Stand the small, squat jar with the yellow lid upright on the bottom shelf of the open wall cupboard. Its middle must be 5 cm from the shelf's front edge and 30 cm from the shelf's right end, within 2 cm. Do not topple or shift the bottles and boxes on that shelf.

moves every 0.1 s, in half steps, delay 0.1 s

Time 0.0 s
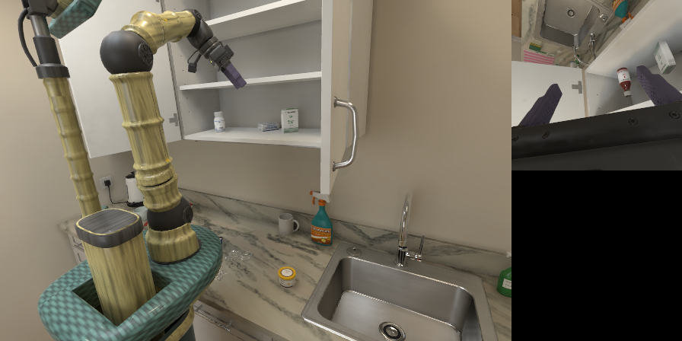C517 R488495469559580510482501598110e433479394

hold
R503510500501504502500
R506524500505510503500
R510542499508518506500
R513558497512526508500
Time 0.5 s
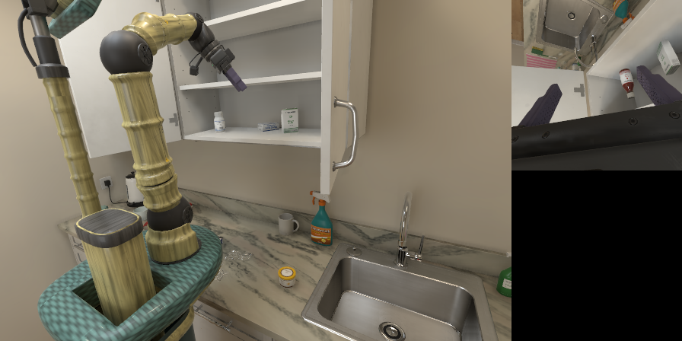C517 R489499469558581509487498599110e433479394

R516570497514530509500
R517574496516532510500
R516578494516532510500
R516580494516532510500
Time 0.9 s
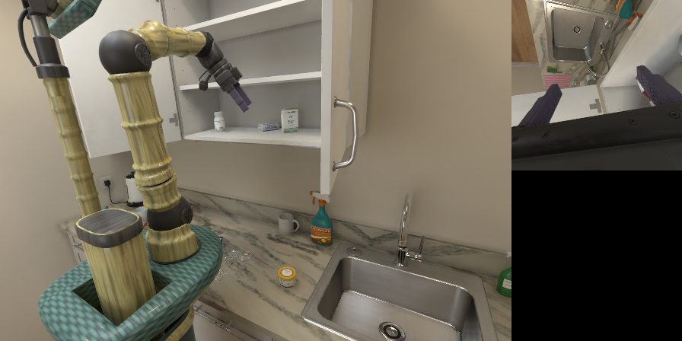C517 R492514469554584505510488599110e433479394

R517580496516532510500
R516580497516532510500
R516580497516532510500
R517580498518532508500
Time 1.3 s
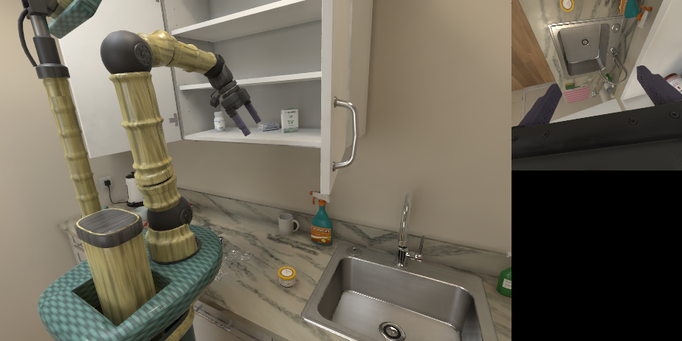C517 R496532468549587503534478591110e433479395

R519578497518532508500
R516578497518532508500
R516578497518532508500
R517576498519532507500
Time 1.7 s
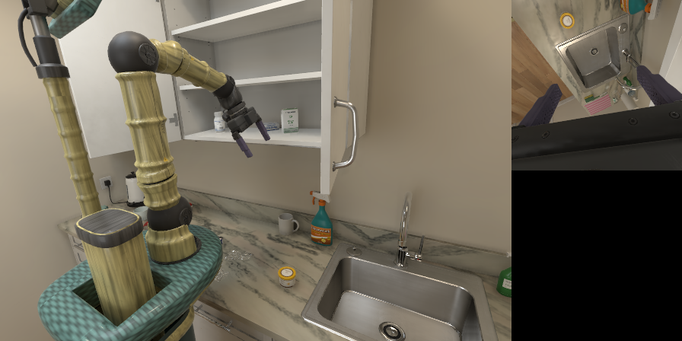C517 R500549467544590504557469576110e434478399

R517578498518532508500
R516576497517532507500
R516576497517532507500
R513578497516532510500
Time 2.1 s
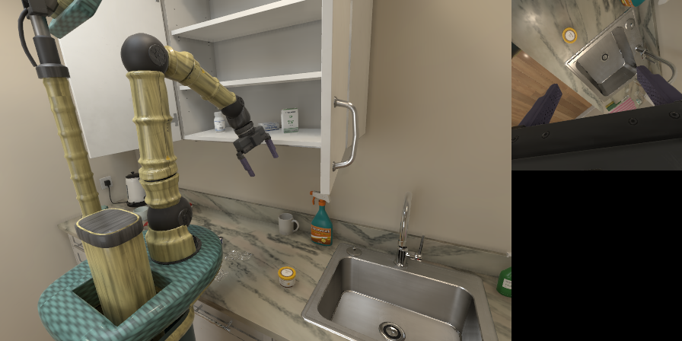C517 R503566467540591505575464556110e438478406

R513578497518532511500
R516578497516532510500
R514578498516532510500
R513578497516532510500
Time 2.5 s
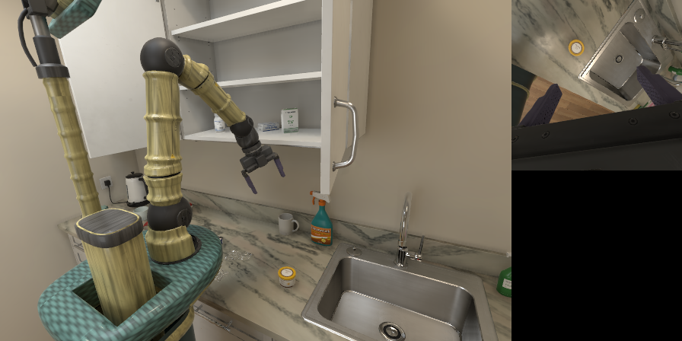C517 R506581466535593507587464535110e444479415

R513578497518532508500
R514576498518532508500
R514578498518532508500
R514576498518532505500
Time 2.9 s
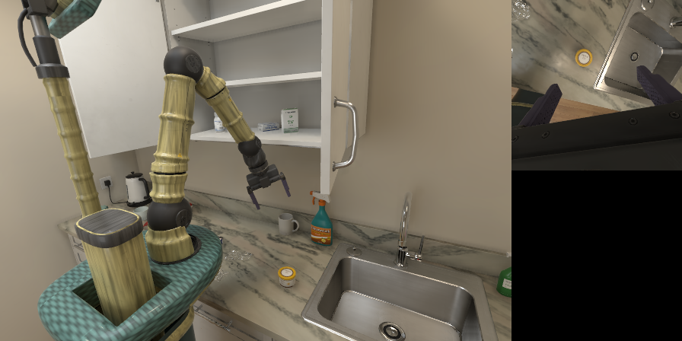C517 R510600466531594512595468504110e453482427

R513576497517532504500
R512574495517532504500
R513574494517534504500
R513574494517534504500
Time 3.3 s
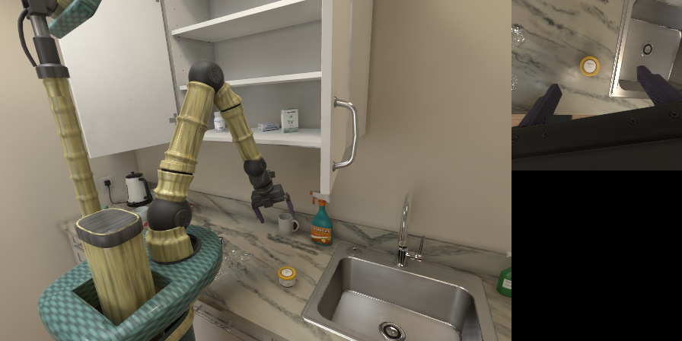C517 R513617465531594517594473477110e465489440

R510576494517534504500
R509574495515532502500
R509574495517532501500
R510572494518532503500e576568524
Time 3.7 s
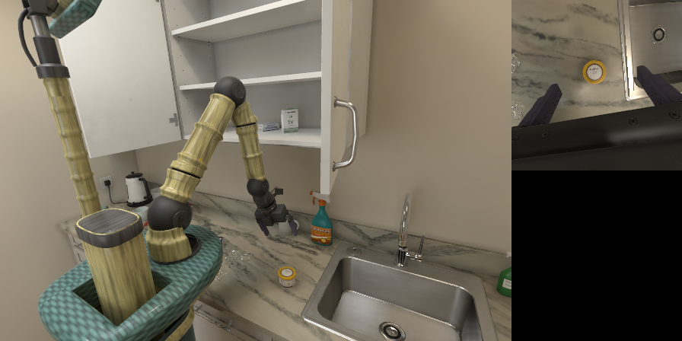C517 R515633464533592520585479452110e479501450

R509572492520534504500e578572514
R509572492518532503500e576576511
R508570493520530501500e572580509
R508566493520530501500
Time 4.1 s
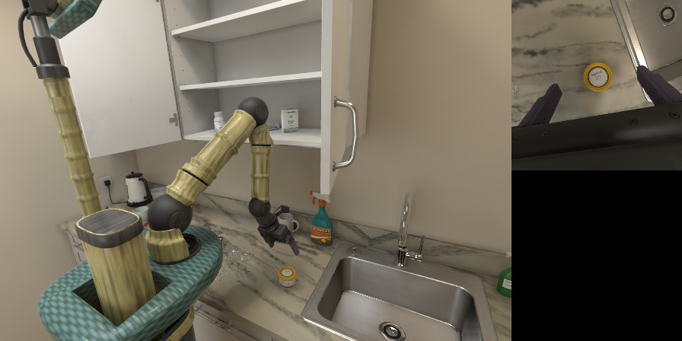C517 R518649463537590524571489430110e495516455

R505558493518526503500
R505544493514520501500
R502526496508514501500
R499510498
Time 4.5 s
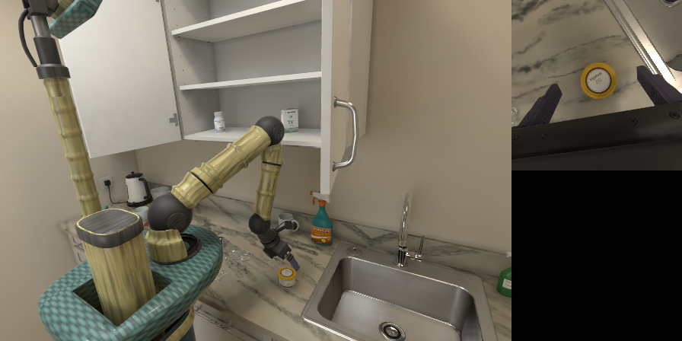C517 R519661461540587527557499418110e507532455

hold
hold
R502502499
R500516500503500497500
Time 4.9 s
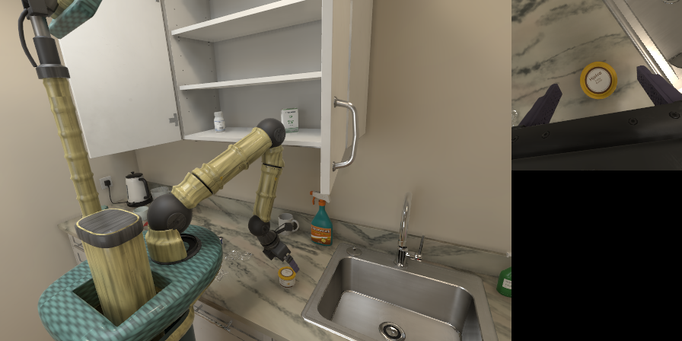C517 R519661461541587527556500417110e508534455

R498532501505500496500
R503548503506500492500
R509560508506498489500
R513560512506498489500
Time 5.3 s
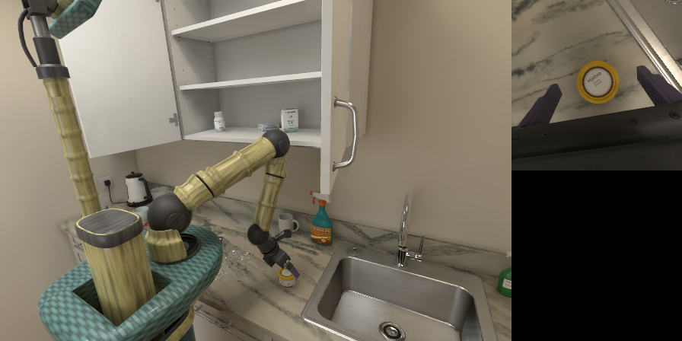C517 R519669462544584530556500417110e512543457

R517552514508500491487
R518540511
R514526509
R507512505
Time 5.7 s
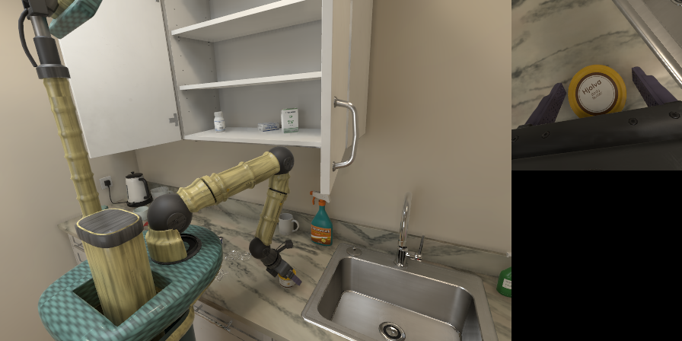C517 R523680465548581534557501418097e515558459

R501504502499500498500
hold
R500498500500500500461
hold
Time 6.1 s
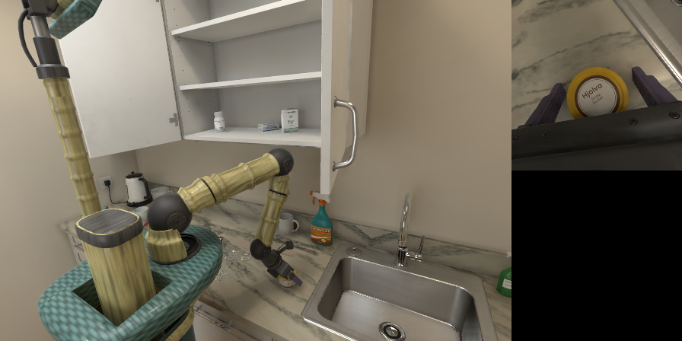C517 R523681465549581533557500418095e515559460

hold
R499500498
hold
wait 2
R503478503
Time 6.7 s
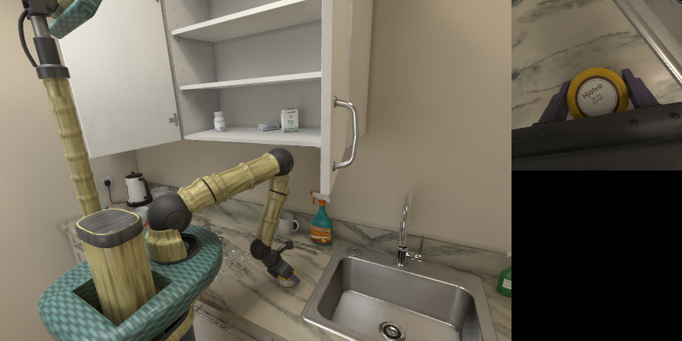C517 R523681465549581533557500418071e515559460

R504452507
R502424514500498500500
R498406523500494500500
R495396528498492501500
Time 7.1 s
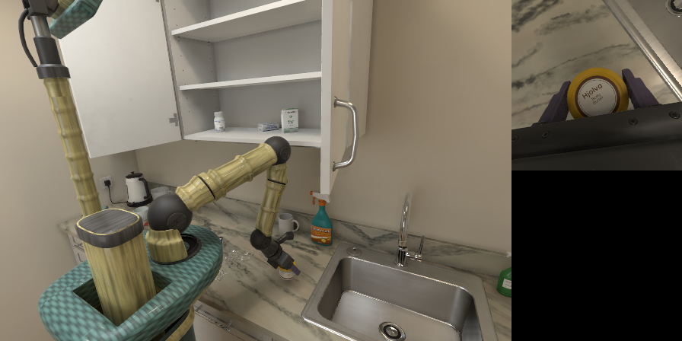C517 R524669467548581534557500418071e513549459

R491394532498492501500
R485394532498492501500
R482394531500492500500
R481394533500492500500
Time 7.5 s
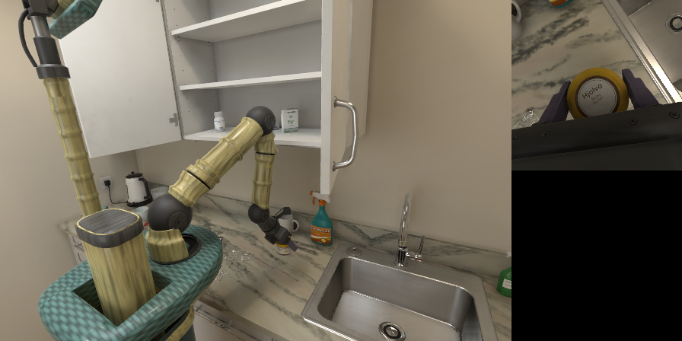C517 R521647474546581536562500422071e501524456

R478394530500490503500
R475394529498490501500
R475396527500490500500
R473396526500490500500
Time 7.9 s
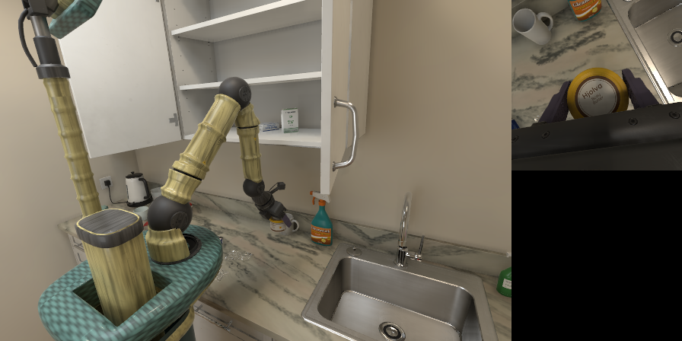C517 R516624480542582539568500426071e483501447

R470396523500488500500
R469396522500488500500
R467394520500490500500
R469394519502490499500
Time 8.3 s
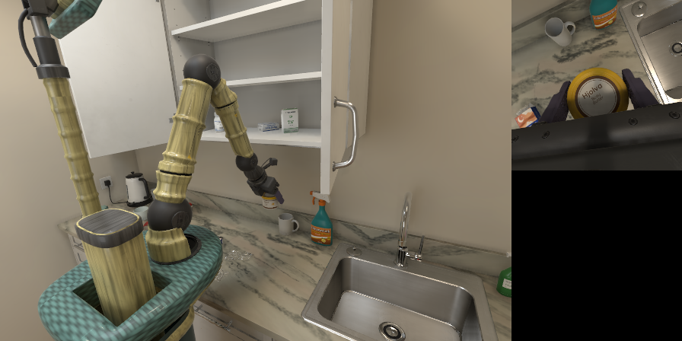C517 R510601485539582542573500432071e464487433

R466396516502490499500
R466396513502490499500
R465394512503490500500
R467392508502492499500
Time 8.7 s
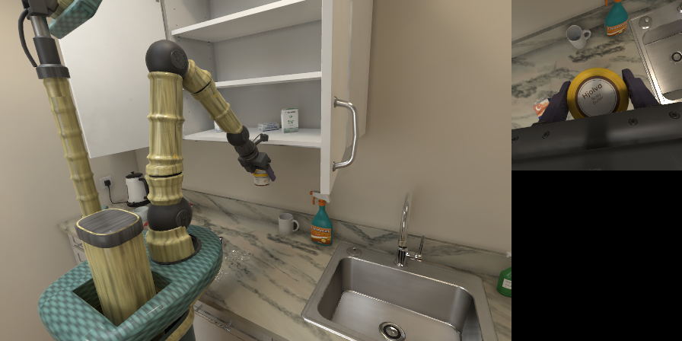C517 R503582488537581545578500437071e446480418

R470392505500492500500
R473394502500494500500
R476398500502494499500
R483414499
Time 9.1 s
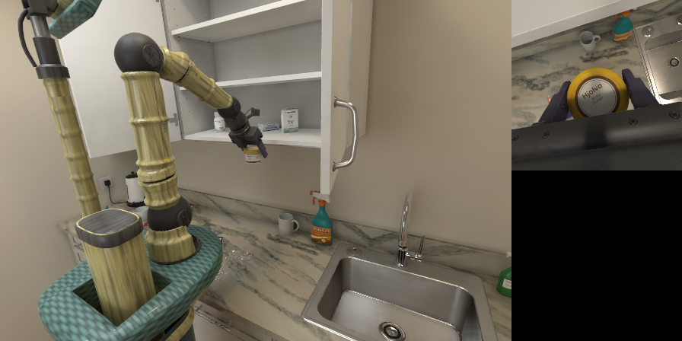C517 R496556489534581548581500442071e436478403

R490432498
R497464500
R500488500
hold
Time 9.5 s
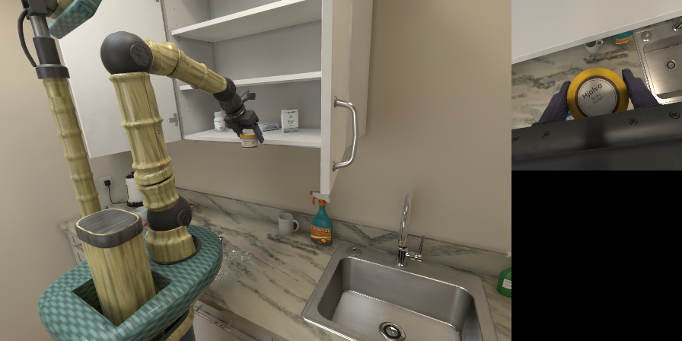C517 R494544489534581549582500443071e432479397

hold
R504478505
R509458513
R522448531
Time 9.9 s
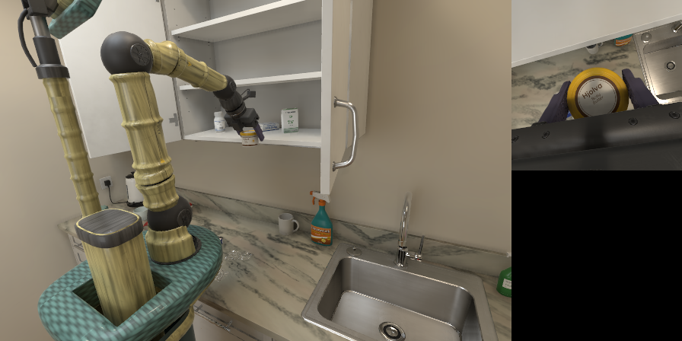C517 R494541489534580549582500443071e432479397

R535450552
R548466570
R556486579
R554504577
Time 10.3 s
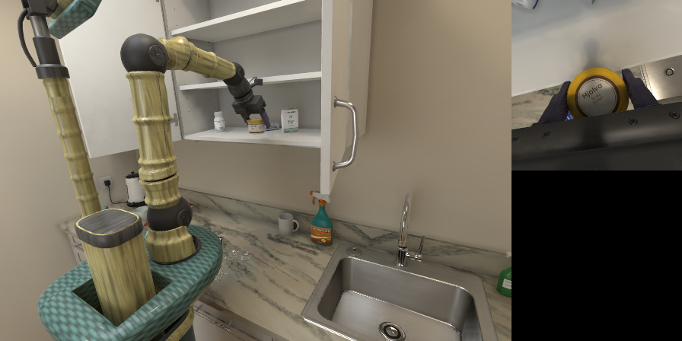C517 R502533501534581548582500443071e438478406

R549514571
R537520555
R527522537
R517522522
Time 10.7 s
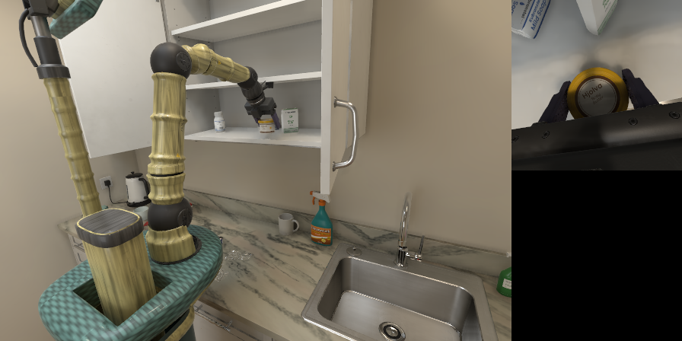C517 R512536515534581548582500443071e447480422

R508522512
R502518506
R500512500
R499506498
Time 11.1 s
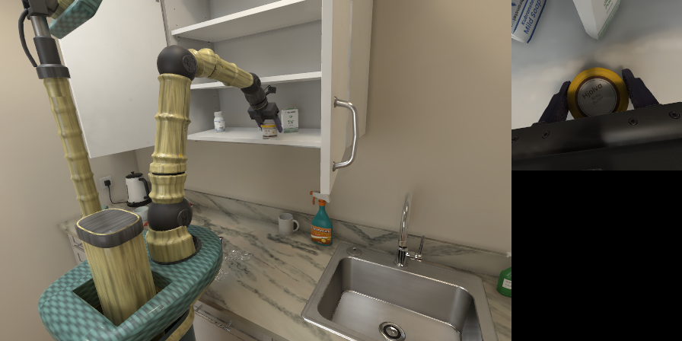C517 R514541518534580549582500443071e449481426

R499502498
hold
hold
R500500500500500500520
R500500500500500500528
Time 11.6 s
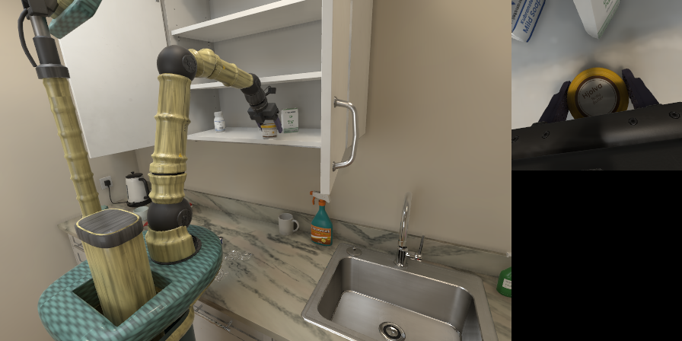C517 R514541518534580549582500443071e449481426

hold
R500498500
hold
R499498498
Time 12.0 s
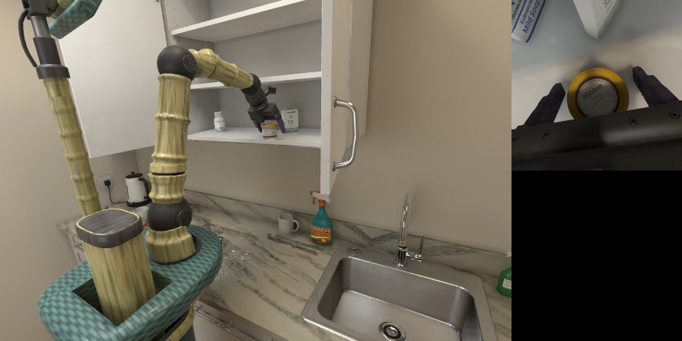C517 R514541518534580549582500443099e450482426

R494498490
R486496478
R473492460
R464490446498500501500
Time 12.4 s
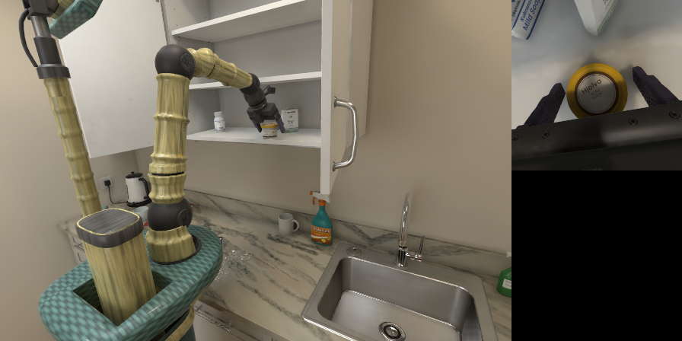C517 R513540516534580549582500443099e448481424

R455486436
R451486429497500503500
R450486427495500504500
R454486432495500504500
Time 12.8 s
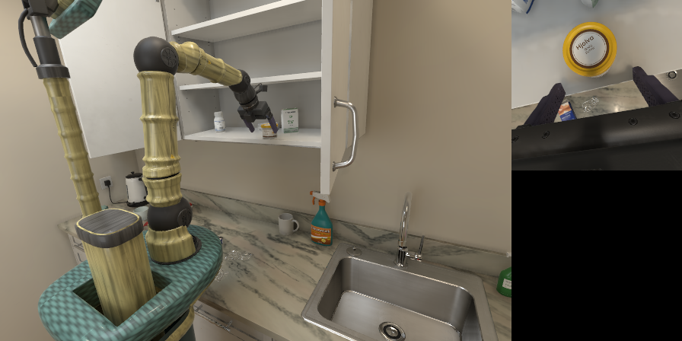C517 R504538503533581548582500443099e440478411

R463488445494500502500
R473492460
R484496479
R495500494498500501500
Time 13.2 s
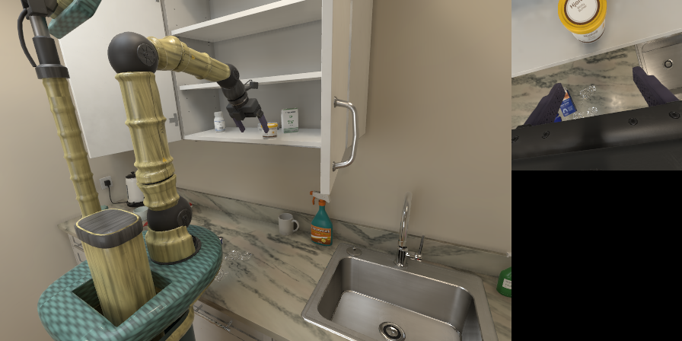C517 R495535491532583546582500443099e433478399

hold
hold
R500498500
hold
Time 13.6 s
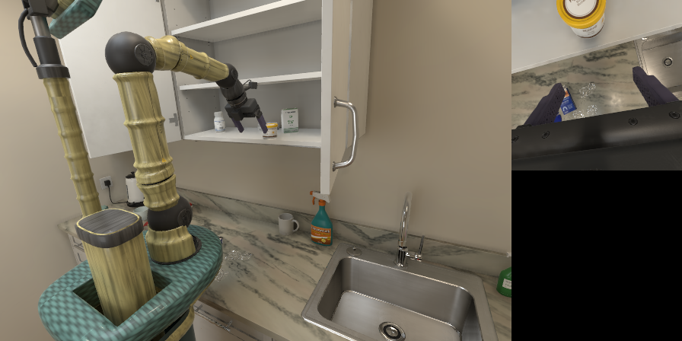C517 R495536490532583545582500443099e433478399

hold
hold
hold
hold
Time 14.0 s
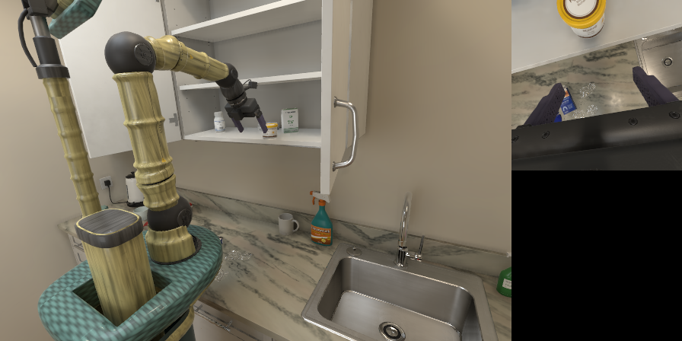C517 R495535490532583545582500443099e433478399

hold
hold
hold
hold
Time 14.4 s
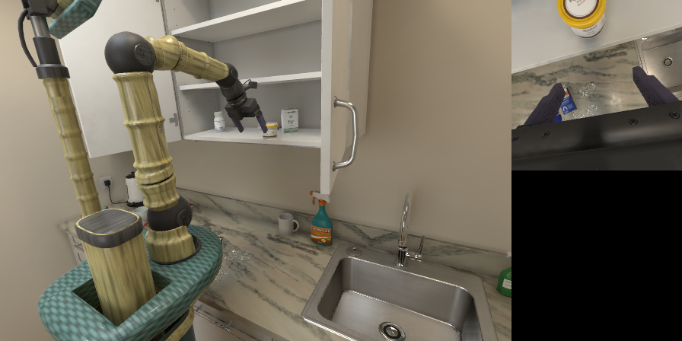C517 R495535490532583545582500443099e433478399

hold
hold
hold
hold
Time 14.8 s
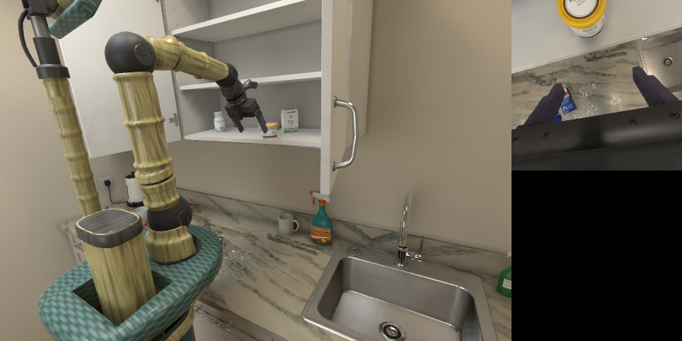C517 R495535490532583545582500443099e433478399

done
